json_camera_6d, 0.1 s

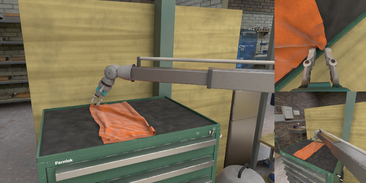R -216 55 1064, -51 77 39, -85 -51 -12, 18. Camera 1306, 0 -97 -25
{"arm": {"position": [-0.216, 0.055, 1.064], "rotation": [-0.109, 0.391, -0.914, -0.852, -0.511, -0.117], "gripper": 0.018}}

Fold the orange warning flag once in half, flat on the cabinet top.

{"arm": {"position": [-0.215, 0.032, 1.059], "rotation": [-0.109, 0.391, -0.914, -0.852, -0.510, -0.117], "gripper": 0.018}}
